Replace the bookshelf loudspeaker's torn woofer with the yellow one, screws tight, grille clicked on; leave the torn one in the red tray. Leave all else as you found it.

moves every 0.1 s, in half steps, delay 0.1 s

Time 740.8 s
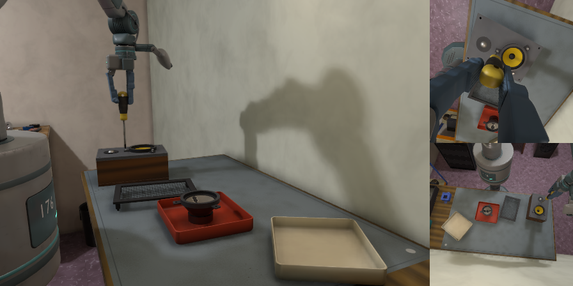C511 R426522537500600499586501550029e404407460

R485496506503384501500
R484498502503384501500
R482498498503386501500
R483498494501386502500
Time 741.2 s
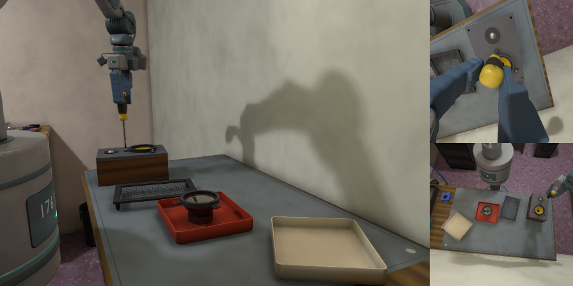C511 R423522539500600500516500599029e402407461

R484496491501386502500
R485496489501386502500
R487498488501384502500
R490498485500384500500
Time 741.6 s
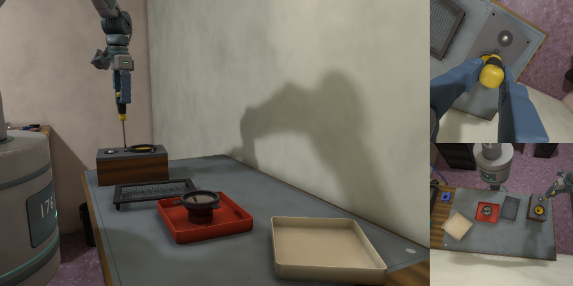C511 R420522538499600500435499576029e401406460

R493496483500386500500
R495496483500386500500
R499498481500384500500
R503498481500384500500
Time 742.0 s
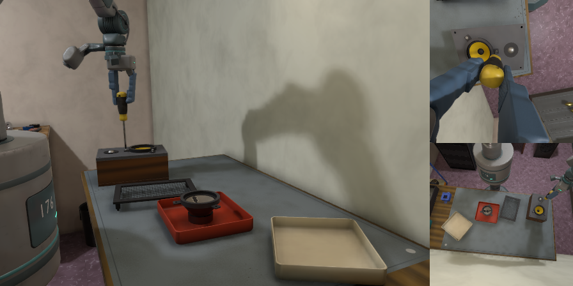C511 R419522536499600500400499509029e400404459

R506498483500386500500
R509498486500386500500
R511496489500384500500
R513496490502384499500
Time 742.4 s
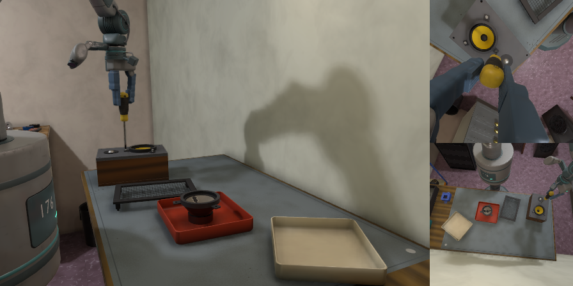C511 R420522532499600500438499422029e401403457

R512498493502394499500
R507504495501442497500
R499508498499492498500
R497506497
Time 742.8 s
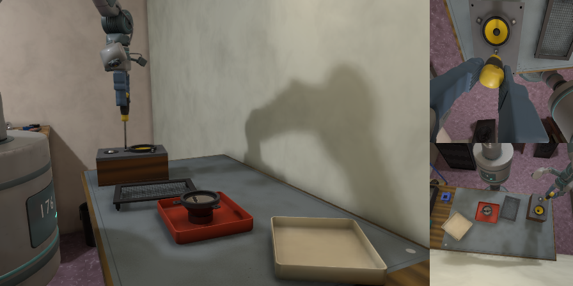C511 R423522531499600500503500400029e402403457

hold
hold
R490508497500546500500
R484512498500592500500
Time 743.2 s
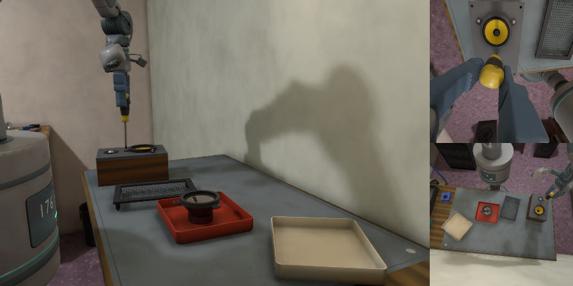C511 R423523531500600500500500400029e402403457

R482514503498606501500
R483514507498608501500
R486514508499608503500
R490514506501600504500
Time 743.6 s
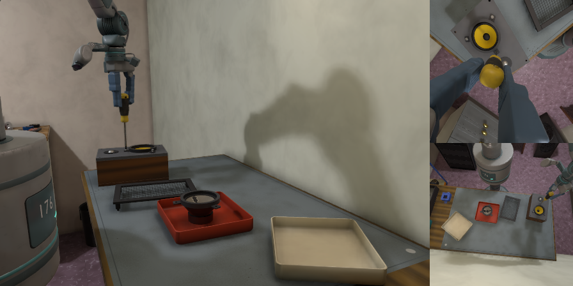C511 R420523532501600499433500426029e400404458

R493514503501562504500
R496514500501522502500
hold
hold
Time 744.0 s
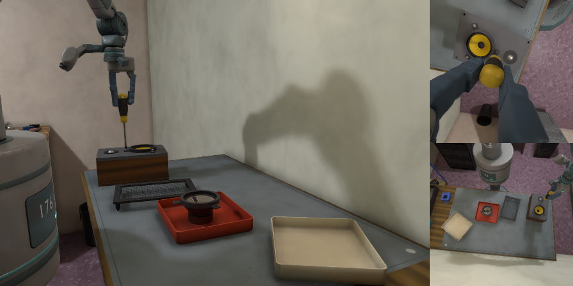C511 R419523534501600499406500465029e400405459

R496514501501546502500
R496514506501592502500
R499514509501608502500
R501514508501608502500
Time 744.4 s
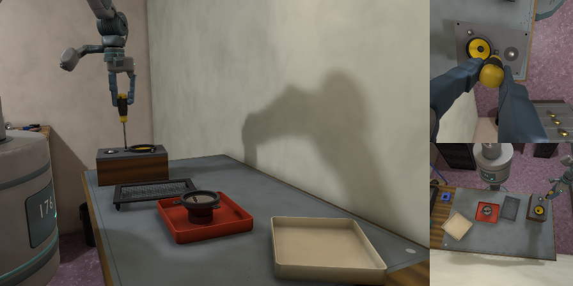C511 R419523535501600499400501498029e400405460

R503514507500608500500
R503514507500600500500
R501514502500562500500
R499514498502524499500
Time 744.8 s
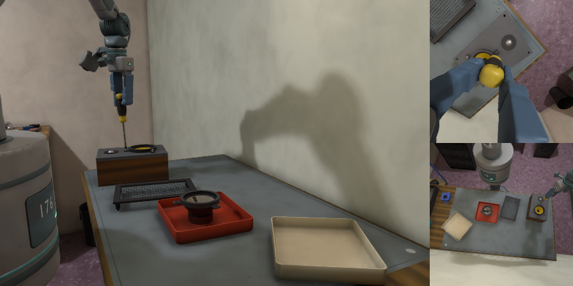C511 R420523538500600499428501569029e401407462

hold
hold
R502514499501546502500
R507514502500590500500
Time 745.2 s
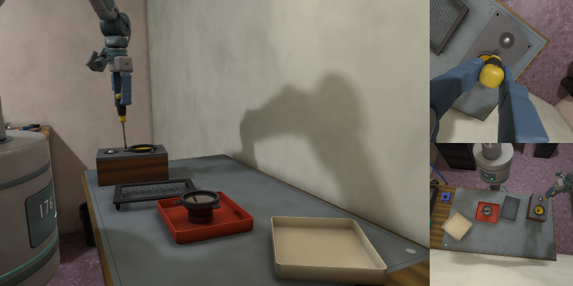C511 R420523538500600499435501576029e401407462

R509514501500608500500
R510514498502610499500
R513514495502610499500
R512514493500602500500
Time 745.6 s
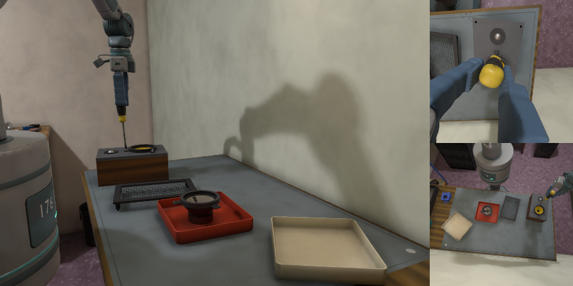C511 R422523539500600499503501600029e402408462

R507514495500566500500
R495498498499474498500
hold
hold
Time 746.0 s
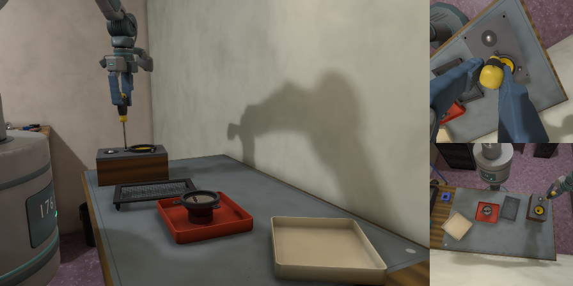C511 R424523540499600500535501594029e403408462

hold
hold
R499504496
R496512495499504498500
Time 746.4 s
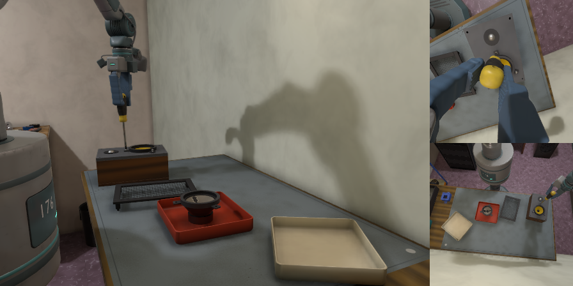C511 R423523540499600500529500596029e403408462

R498514494499518498500
R502516495499534498500
R505516496498540501500
R504516494500542500500
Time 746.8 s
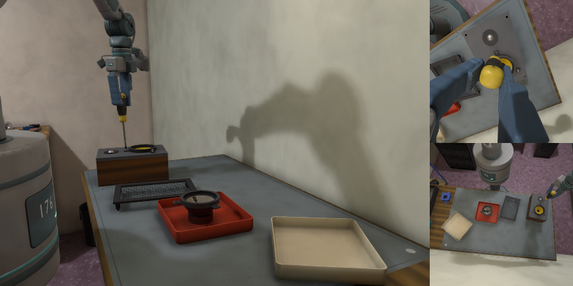C511 R423523539500600500541500591029e403408462

R503516492499544498500
R503516492499542498500
R502516493499528498500
hold
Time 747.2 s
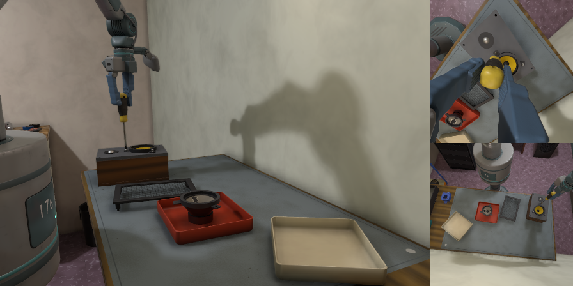C511 R425523539500600500562500578028e403408462

R498516494499506498500
hold
hold
R496510495499498498500
R497502497499494498500
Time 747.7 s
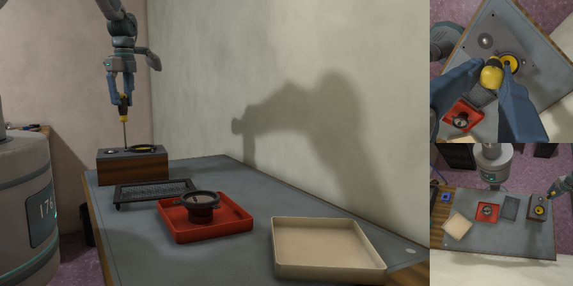C511 R425523539500600500568500573028e403408462

R497490497499494498500
R498480494
R498480494
hold
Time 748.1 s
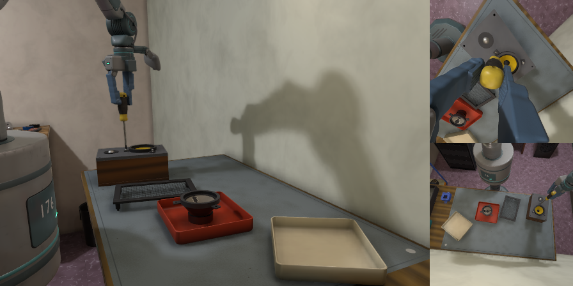C511 R425522539500600500565500576028e403407461

R497498499501500502500
hold
hold
R499484498500498500500
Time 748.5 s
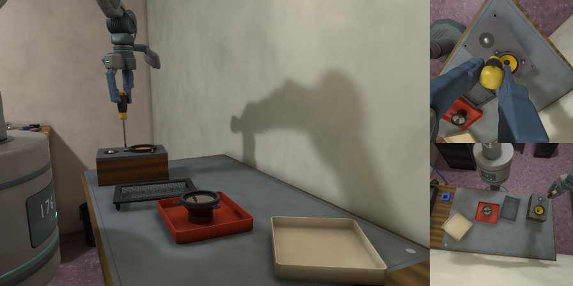C511 R425521539500600500565500576028e403407461

R497474499500492500500
R493478498500458500500
R488490498502420499500
R490494497503402501500
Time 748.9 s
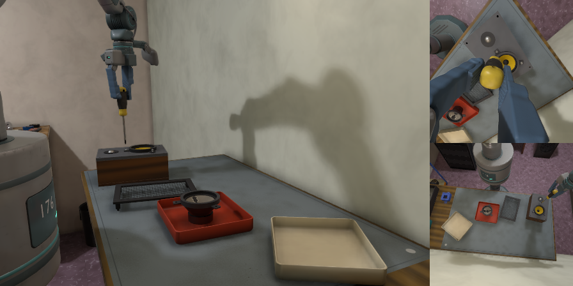C511 R424518539500600500560500580028e402406460

R493494492501400502500
R497494486501400502500
R500496483501400502500
R505496479500402500500
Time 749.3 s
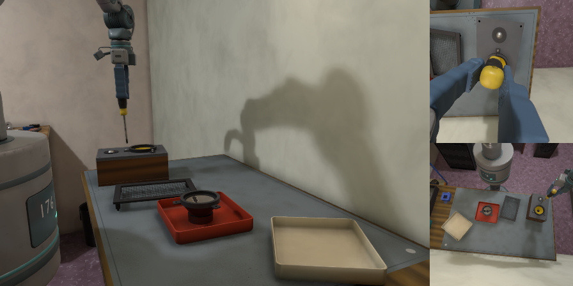C511 R423517538500600500481500598028e402405459

R508496477500402500500
R512496476500400500500
R516496474500400500500
R519496473500400500500
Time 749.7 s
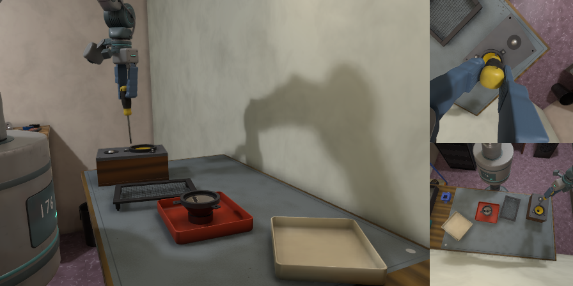C511 R424517534499600500425500566028e402403456

R524498473500400500500
R526498473500400500500
R528498474500400500500
R530498477500400500500
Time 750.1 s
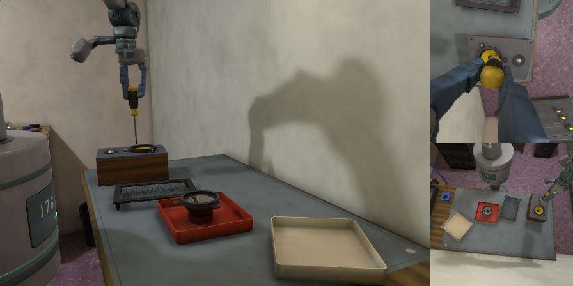C511 R430517528499600500401499486028e405401453

R531498479499400498500
R531500481499398498500
R532500483502398499500
R531500486502400499500
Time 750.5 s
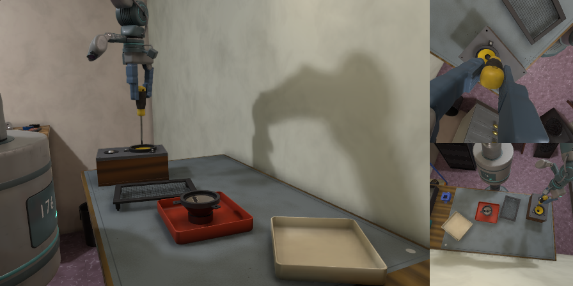C511 R436517525499600500431499427028e408401451

R529498491502400499500
R525500497499400498500
R522500500501400497500
R519500503502400499500
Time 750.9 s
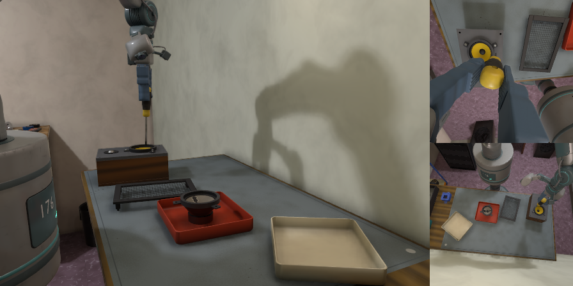C511 R444518523499600499511499401028e411402451

R512498504502406499500
R505498502502442499500
hold
R499496496502498499500
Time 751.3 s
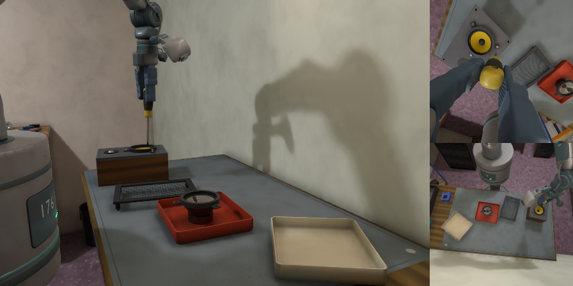C511 R447518524499600499566500425028e412403452

hold
hold
R501500502
R505502507500498500500
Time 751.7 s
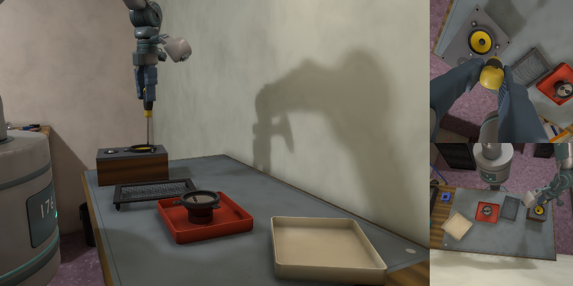C511 R447518524500600500569500427028e412403452

R509504507
R510502509
R507502508
R507502506
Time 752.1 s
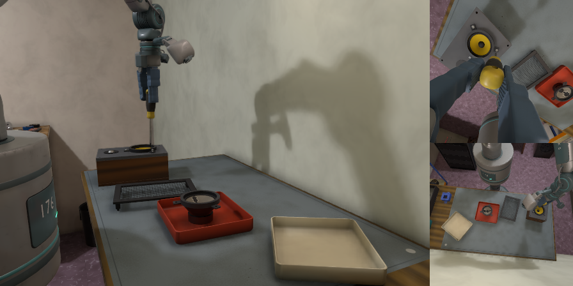C511 R449520526500600500569500428028e414404454

hold
hold
hold
hold
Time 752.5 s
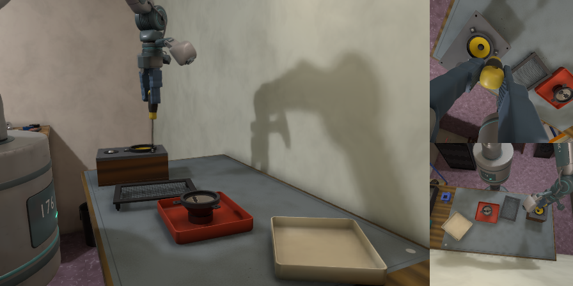C511 R450520527500600500569500428028e414405455

R499500498
R499502498
R499504496
R499504496
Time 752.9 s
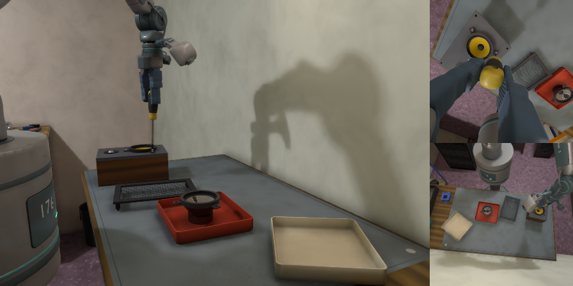C511 R450521527500600500569500428028e414406455

R497504497
R497504499
hold
hold
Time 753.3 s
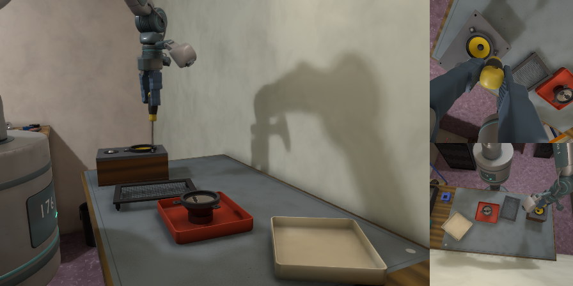C511 R450522527500600500569500428028e415406456

R495504493
R492506490
R487506488
R486506486
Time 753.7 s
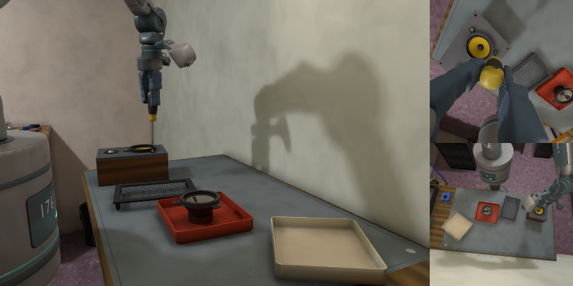C511 R450522527500600501569501428028e414405455

R489506487
hold
hold
R491504495497548503500
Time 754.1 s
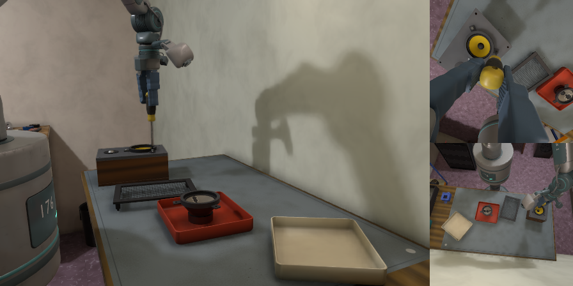C511 R449522526501600502569501428028e413404454

R490502496497596503500
R486502497497614503500
R482502498498616501500
R481502501500616500500
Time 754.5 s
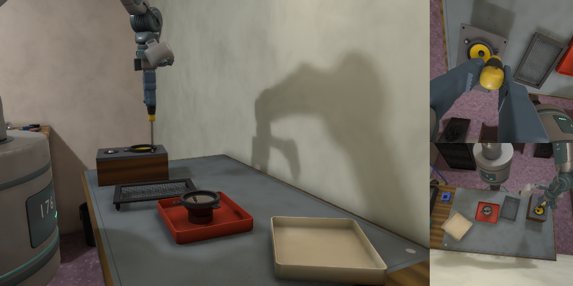C511 R447522525500600500519500402028e413404454

R482502503501614502500
R486502508501614502500
R487500510501616502500
R490500513501616502500
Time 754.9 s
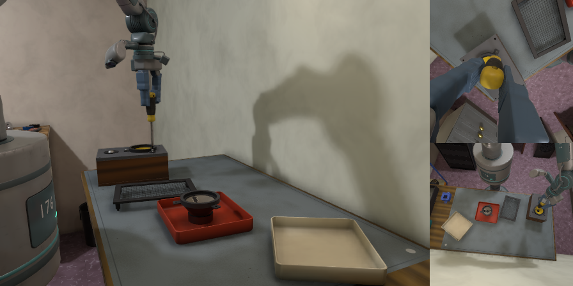C511 R444522526500600499437500422028e411404455

R493500514503614501500
R497500514503614501500
R501500514502614499500
R505500513502614499500
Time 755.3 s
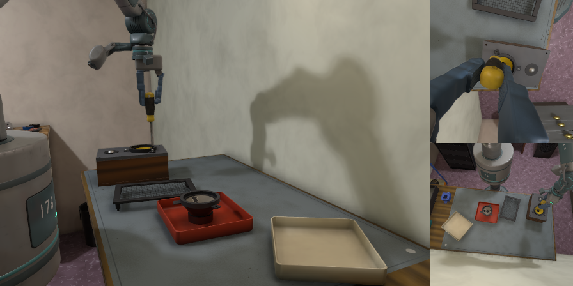C511 R442522529500600499400500499028e411406457

R507500512502614499500
R510500509502616499500
R513500506501616497500
R514500503501614497500
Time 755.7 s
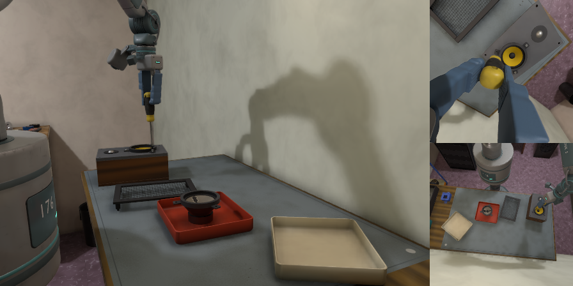C511 R444522533499600499435500576028e412408459

R515500500501614497500
R516500496501614497500
R516500491500614496500
R513500489499616496500
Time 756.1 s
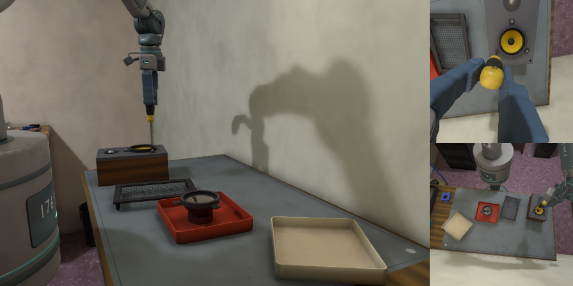C511 R447522533498600500505501600028e414409459

R512500487499616496500
R509500484499614498500
R505500481499614498500
R501500480497614499500
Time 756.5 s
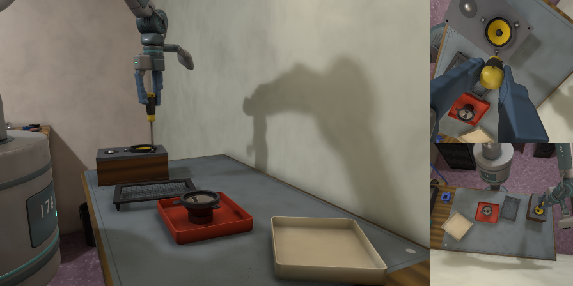C511 R450522532499600500580501560028e415408458

R499500481497606499500
R497500488497566499500
R498500494497524499500
hold
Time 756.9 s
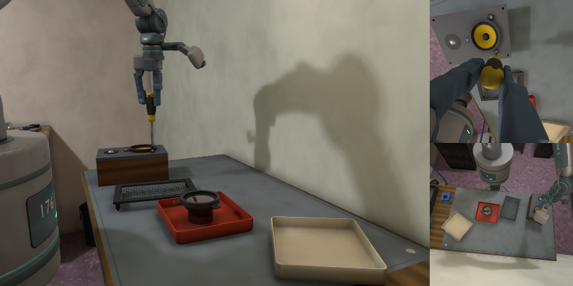C511 R450522528500600501598501482028e415406456

hold
R499492498
R500484500498492501500
R498484507500450500500
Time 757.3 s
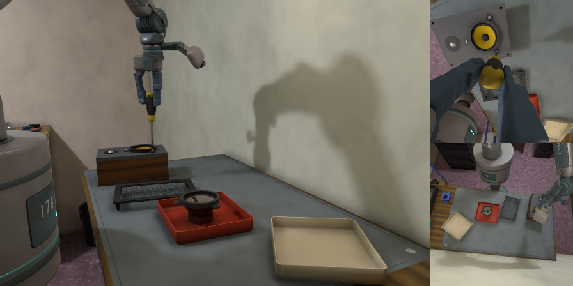C511 R450522528500600501598500480028e415407456

R496492512502406499500
R494498513502388499500
R492498512502386499500
R488496509503386501500
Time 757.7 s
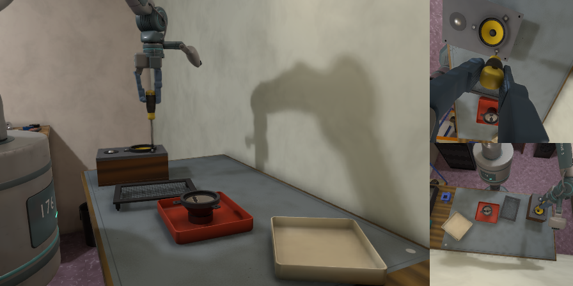C511 R450521531500600500592500538028e415408458

R486496508503386501500
R484498504503386501500
R483498500503386501500
R481496497500386500500
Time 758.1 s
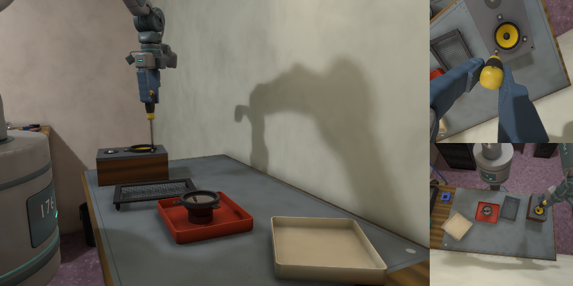C511 R448521533500600500540500592028e413408459

R481496495500386500500
R484496491501386502500
R487498488501386502500
R490498485500384500500
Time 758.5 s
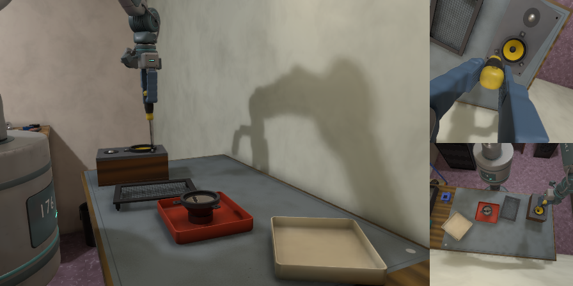C511 R444521533500600500446500584028e412407458

R491498482500384500500
R493496481500386500500
R497496482500386500500
R503496481500384500500
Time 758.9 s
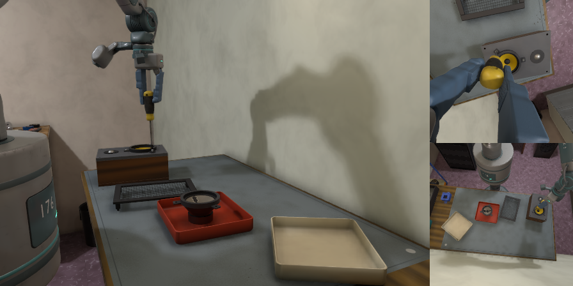C511 R442521530499600500401499512028e411405456

R506498483500384500500
R507498484500386500500
R510498487499386498500
R513498489499384498500
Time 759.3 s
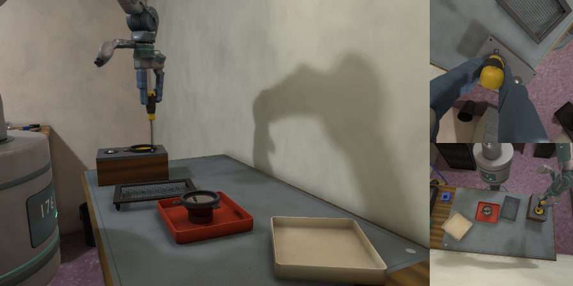C511 R444521526499600500427499431028e411404454

R512498493501394497500
R507502495502442499500
R499508496500492500500
hold
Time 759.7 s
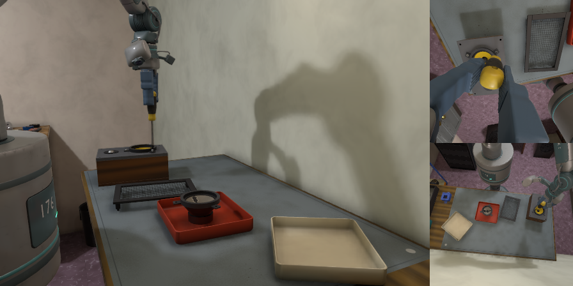C511 R446522525500600500489500401028e413404454

R497500497499502498500
hold
hold
R491502499500550500500
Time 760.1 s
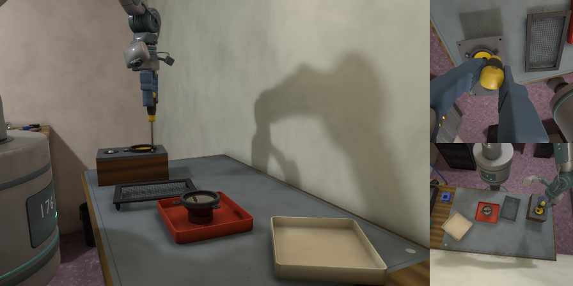C511 R446522525500600500486500401028e412404454

R484502502500598500500
R483502507500614500500
R485502510500614500500
R490502513501614502500
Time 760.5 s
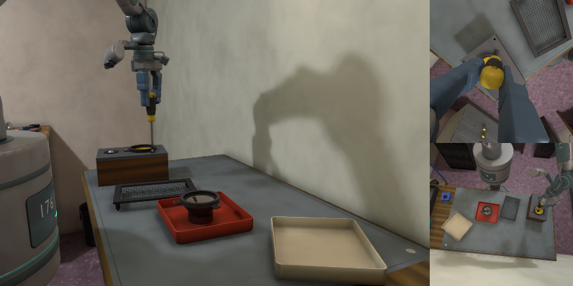C511 R444522526501600500434500424028e411404455

R493502514503614501500
R497502514503616501500
R501502513503616501500
R505502513502614499500
